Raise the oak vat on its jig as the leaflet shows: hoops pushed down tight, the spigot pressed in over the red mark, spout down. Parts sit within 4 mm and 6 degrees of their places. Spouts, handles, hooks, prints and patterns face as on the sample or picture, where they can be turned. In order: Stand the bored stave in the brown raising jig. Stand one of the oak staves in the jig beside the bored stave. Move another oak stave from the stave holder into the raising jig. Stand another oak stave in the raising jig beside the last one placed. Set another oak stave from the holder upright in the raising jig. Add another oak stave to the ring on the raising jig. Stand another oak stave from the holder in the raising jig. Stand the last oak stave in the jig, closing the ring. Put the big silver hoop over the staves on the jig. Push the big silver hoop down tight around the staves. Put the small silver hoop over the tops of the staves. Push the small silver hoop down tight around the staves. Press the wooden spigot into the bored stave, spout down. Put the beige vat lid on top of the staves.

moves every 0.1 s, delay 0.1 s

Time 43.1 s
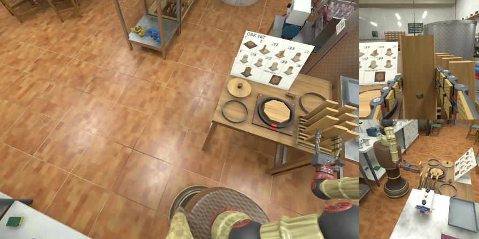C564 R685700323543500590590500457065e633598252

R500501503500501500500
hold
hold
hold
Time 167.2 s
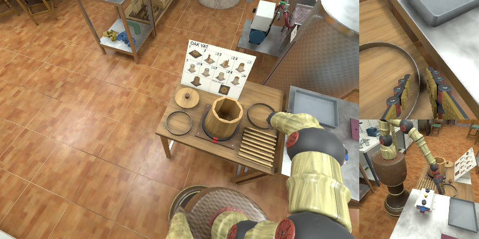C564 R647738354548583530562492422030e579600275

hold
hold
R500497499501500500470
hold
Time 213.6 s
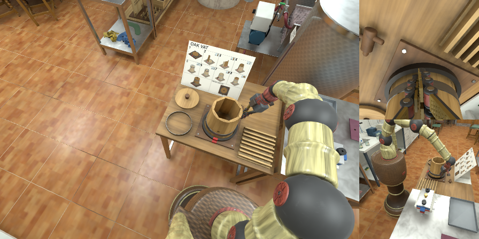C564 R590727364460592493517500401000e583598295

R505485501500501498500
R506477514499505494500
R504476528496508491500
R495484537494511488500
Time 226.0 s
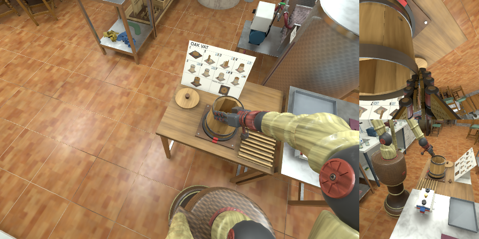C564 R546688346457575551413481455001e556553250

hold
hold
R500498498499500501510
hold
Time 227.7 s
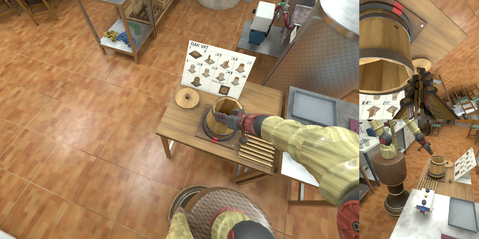C564 R546680337470579554405481475000e550545233

R500495473495518498500
R500496476495517498500
R500496479495517498500
R501497484495518498500
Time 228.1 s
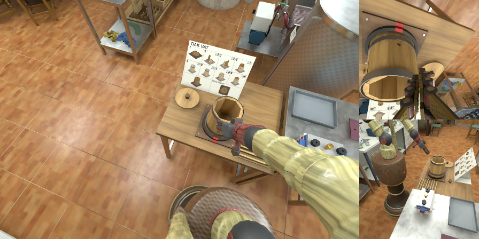C564 R546678327487583554401484501000e547539224

R501498489495518498500
R501498495494518499500
R500499500494518500500
R501501505494518500500
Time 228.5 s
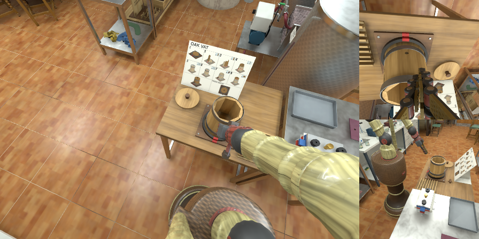C564 R546678324503587549405487528000e546531232

R502501508495518500500e494492533
R502501511495517500500
R502499515495517500500
R502501519495518500500e493504535
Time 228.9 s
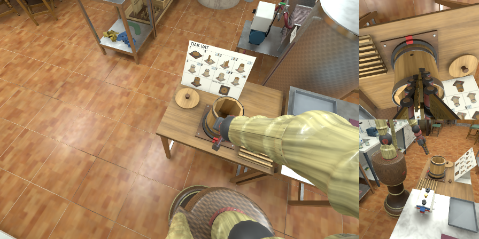C564 R547679327514591539415491552000e544528245

R502502524495518501500e494509533
R502502525495518501500
R502502524495518501500
R502502524496517501500
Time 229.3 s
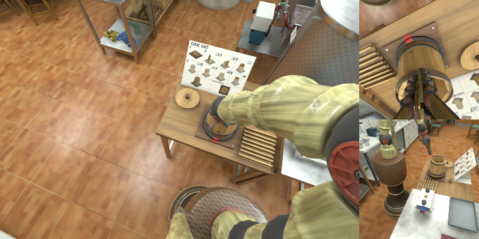C564 R548680337522594527432495573000e541532258

R502502523496516501500
R502501518497513501500
R502500512498509501500
R501498505499505501500
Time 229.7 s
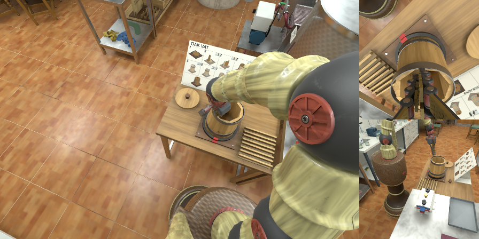C564 R548682346525595516449499586000e540536267

hold
R500498498
hold
R499500498
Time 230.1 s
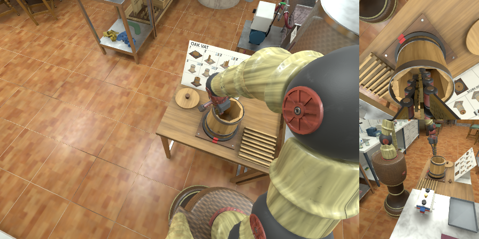C564 R548682347525596514452500587000e540536268

R493504495
R486508490
R482511487500499499500
R483511488
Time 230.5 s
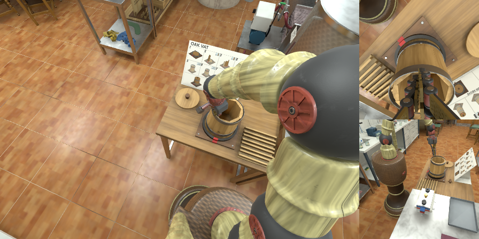C564 R544684345525596514451500587000e538537269

R489512492
R496514496
R500514499
R502515499
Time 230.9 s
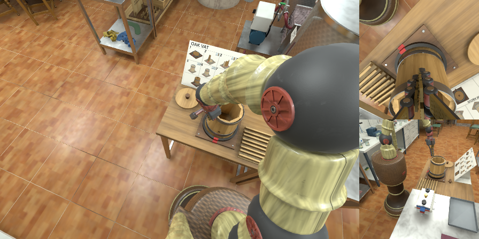C564 R541690343526595515451500587000e536539272

R503516499
R504516498
R503511498
hold
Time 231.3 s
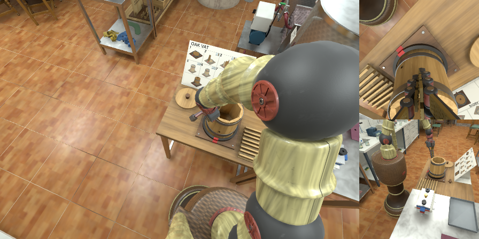C564 R541695343526595515450500587000e535541276

hold
R500495496
R497484495500500501500
R497474497506500503500
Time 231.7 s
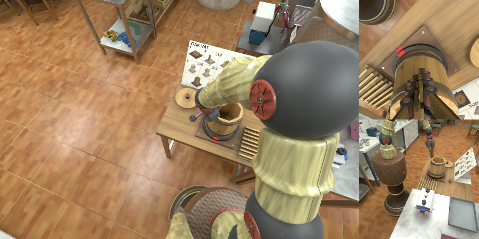C564 R540694342526595515451500587000e535540273

R501471498512500505500
R510478502515499507500
R516488509516499509500
R520495513514498510500
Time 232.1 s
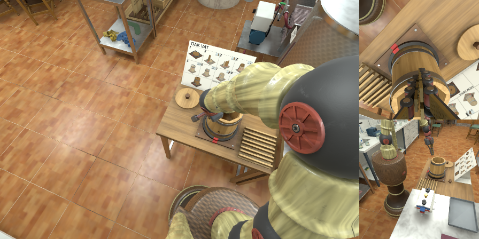C564 R542684344519593531450481585000e541534262

R521497513513498510500
R517497509509498508500
R511497504504499505500
R507497503500499503500
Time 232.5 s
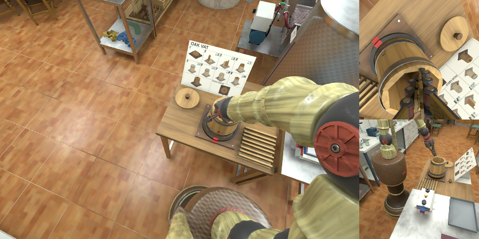C564 R549684348506589546452462579000e546536257

R507496505
R508496506499499501500
R508498503500499502500
R507501500499499502500
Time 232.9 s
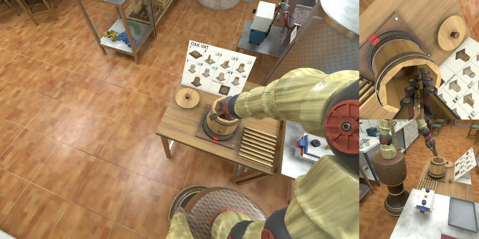C564 R552683351503589545452462579000e549533262

R507499501499499502500
R507498501498500502500e505502508
R508497503498500502500
R509498500498500502500
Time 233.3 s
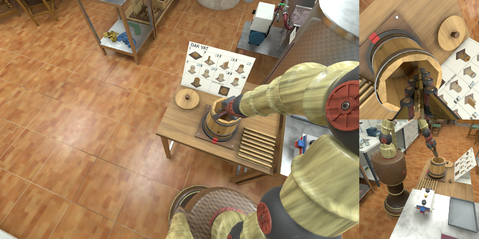C564 R554685352500590544452461579000e550535266

R512490502498500502500
R514496502496499503500
R517498506493499503500
R518500508491498503500
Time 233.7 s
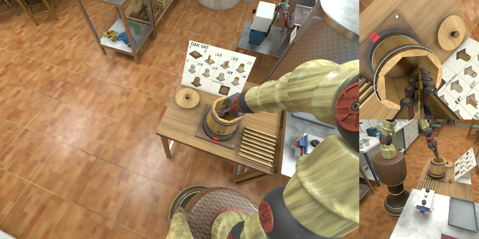C564 R558683354496591540453463580000e554534266

R520500508490498503500
R523499510488498504500
R529497513485498506500
R533498515482498506500
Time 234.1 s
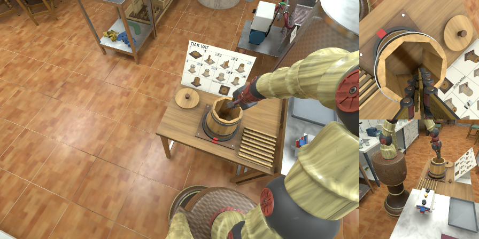C564 R567683358489596524452473584000e560539274

R534498516482499506500
R532498516483499506500
R529498514484499507500
R524498510487498505500
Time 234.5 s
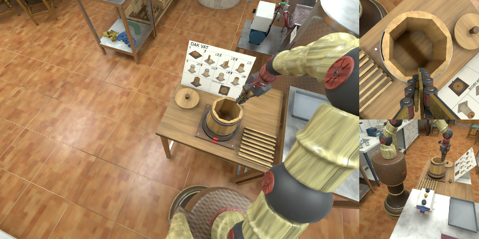C564 R580683365480598499452491587000e570552288

R518498507490499504500
R509498503
R502499500498500501500
R499498498
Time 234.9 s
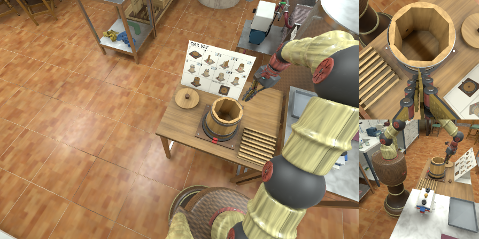C564 R586683368474596486452500587000e574558293

hold
R500499499
R500506500
R498515500500499500500
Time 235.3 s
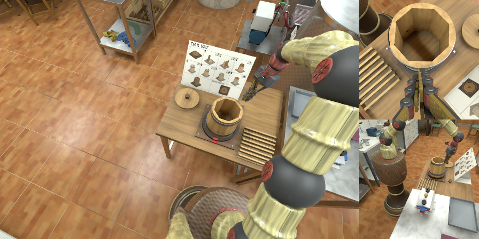C564 R586683368474596486451500587000e574559295

R498519500
R499516500
R500513499
R500513498
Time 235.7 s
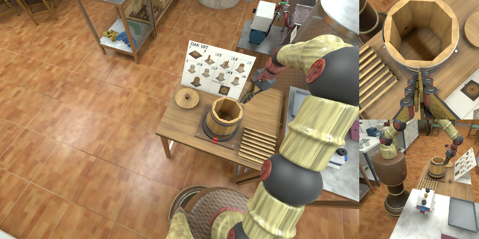C564 R585691368475596485451500587000e575562297

R500517497
R499522497
R498517497500500499500
hold
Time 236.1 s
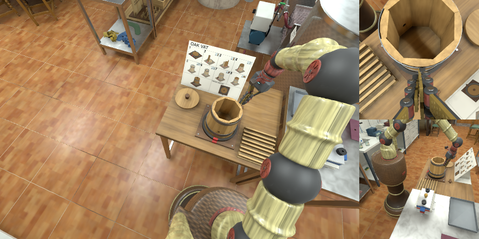C564 R586695370474596486451499587000e575565300

hold
R497511495
R498513495
hold
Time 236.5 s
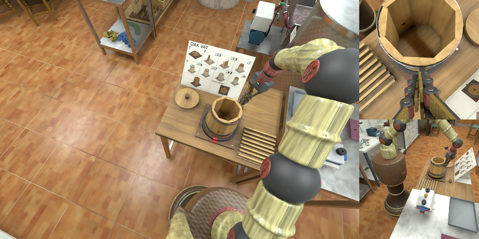C564 R586695370474596486451499587000e576565301

hold
R499503495
R500493496
R501478497501500496500
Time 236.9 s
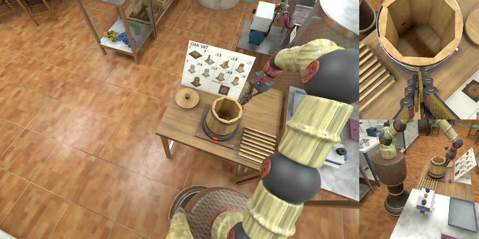C564 R586695370474595486451500587000e576565300

R499465496504500494500
R485467488506500490500
R469480478508500487500
R458490474508500485500
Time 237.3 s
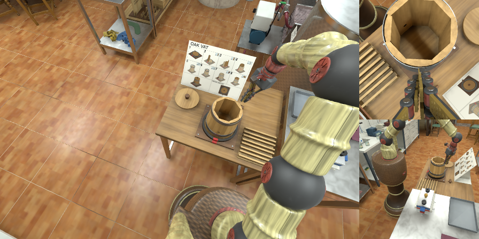C564 R582685366484598491451500587000e566551288

R456493474509500484500
R457495475508500485500
R458496475508500486500
R459497475508500486500
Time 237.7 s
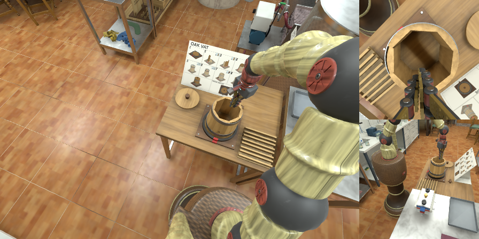C564 R565682357507600504451500587000e551540276

R461497475508500487500
R469497480506501490500
R479498486504501493500
R490499493
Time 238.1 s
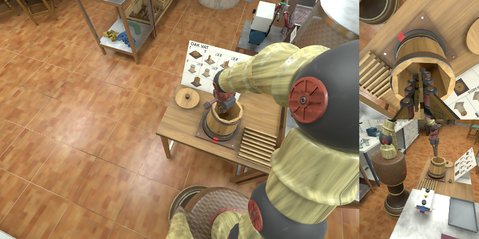C564 R550682348524596514451499587000e541536269

R498500497500500499500
hold
hold
hold
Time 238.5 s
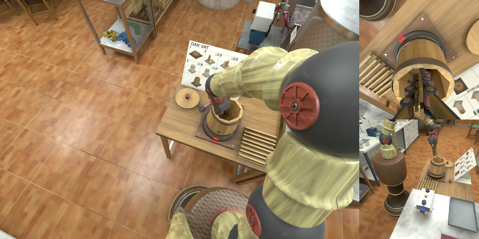C564 R549682347526595515451500587000e540536269

hold
R499498498
hold
R500498498
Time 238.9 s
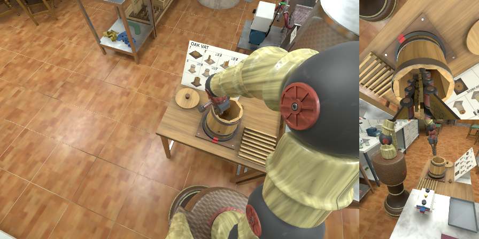C564 R548682347526596515451500587000e540536269

hold
hold
R494505495
R487512492
R483516491
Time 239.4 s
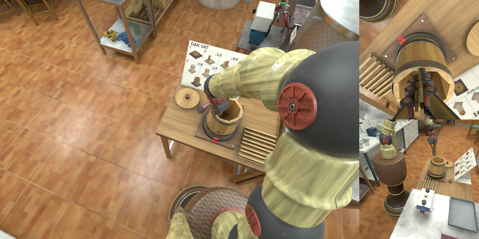C564 R546685346526596514451500587000e538537270

R484516492
R490516493
R496514496
R500513498
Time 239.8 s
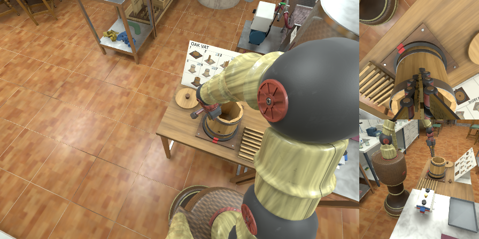C564 R541691344526595515451500587000e536539274

R501515499
R501521499
R501526499
R502527499
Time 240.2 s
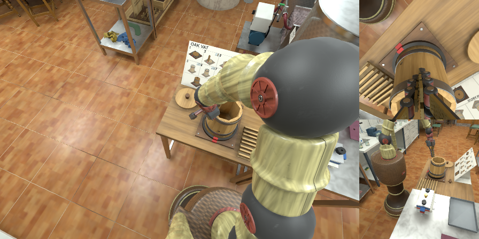C564 R541692347528594518452498588000e534541279

hold
R502526499
hold
R502524499
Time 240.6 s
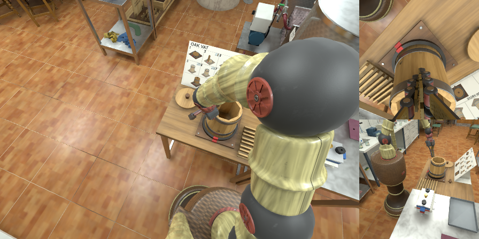C564 R541692347530594518452498588000e534541280

R502517498
R501508498
R501500498
R501493498
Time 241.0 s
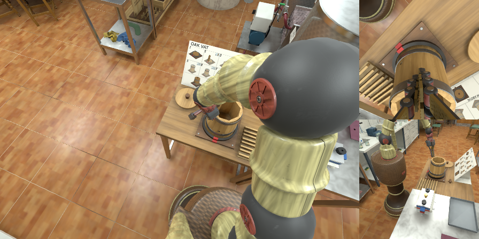C564 R541692345528595516452500588000e534540276

R502492497
hold
hold
hold
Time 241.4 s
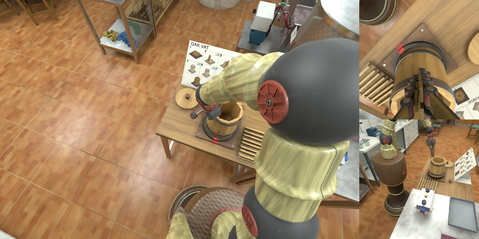C564 R541690343526595515451500587000e536538273

R499503499
R500509499
R500513499
R501514499
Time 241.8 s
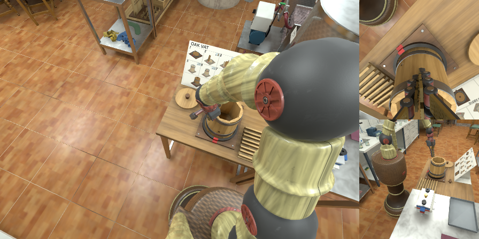C564 R541692344527595515451500587000e535540275

R501520499
R501525499
R501526499
hold
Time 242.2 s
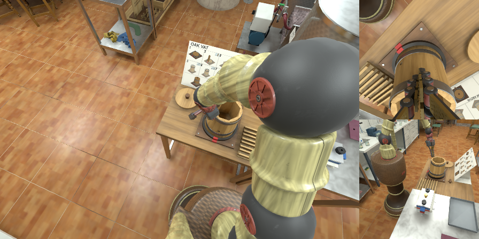C564 R540693347529594518452498588000e534541279

hold
R502517498
R501508498
R501499498
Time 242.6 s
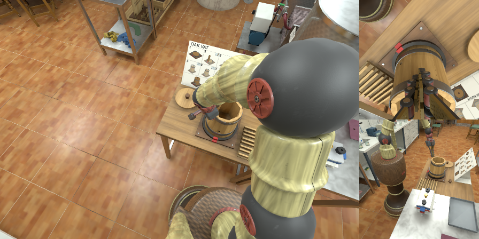C564 R541692346529594517452499588000e534540277

R501493497
R501492497
hold
hold
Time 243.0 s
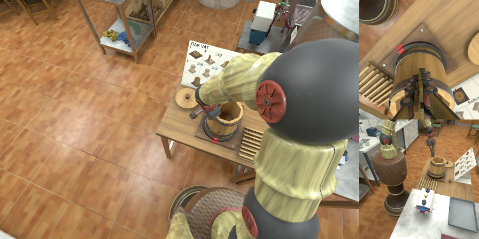C564 R541690343526595515451500587000e535539272

hold
hold
hold
R501499500
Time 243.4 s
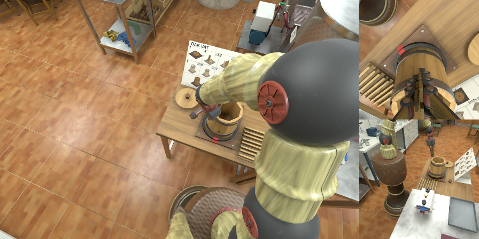C564 R541690343526595514451500587000e536539273

hold
hold
hold
R500503499
R500508499
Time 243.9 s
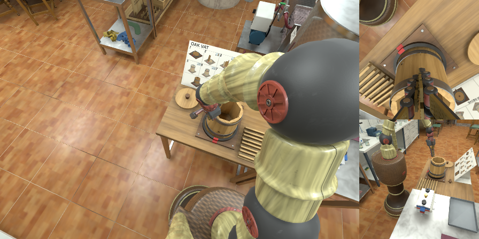C564 R541691344526596515451500587000e536539273

R501513499
R501515499
R501521499
R501526499
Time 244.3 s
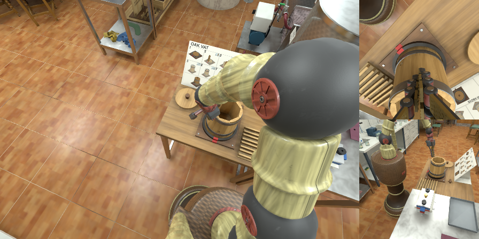C564 R541692346528595517452499588000e535541278

R501527499
hold
hold
R502517498
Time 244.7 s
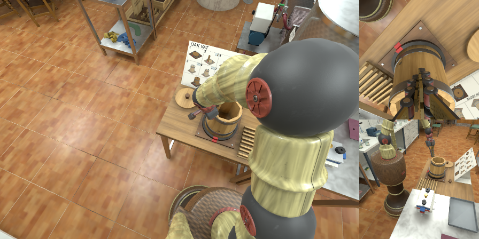C564 R540693347530594518452498588000e534541280

R501509498
R501500498
R501494497
R501493497
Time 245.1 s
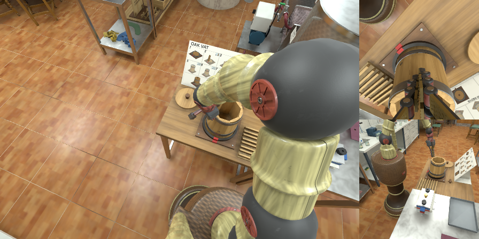C564 R540691344527595515451500587000e535540274

R501493495
hold
hold
R500499499
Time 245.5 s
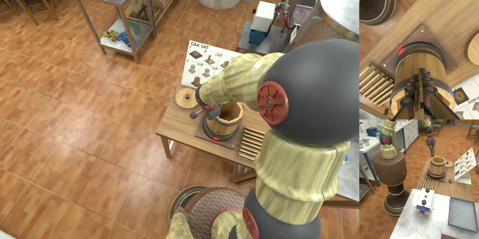C564 R540690343526595515451500587000e536539273

hold
R500495499
R499487499500502500500
R501481502500506500500
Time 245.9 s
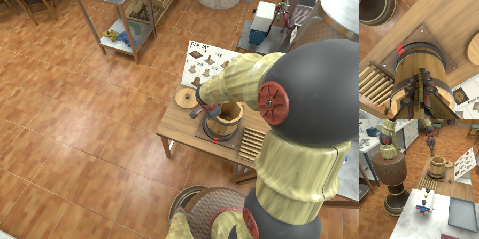C564 R540688343526596514452500588000e536538271

R506481508500512500500
R511486514500517500500
R513492517500519500500
R512496515500516500500
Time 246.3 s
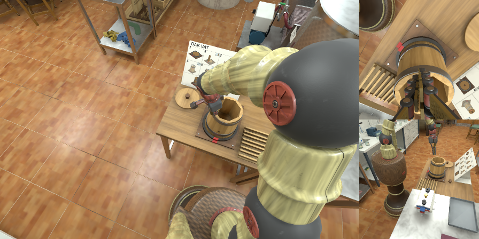C564 R544683349528596508472500596000e537539274

R509497511501512500500
R506497505501507500500
R502497501501503500500
hold
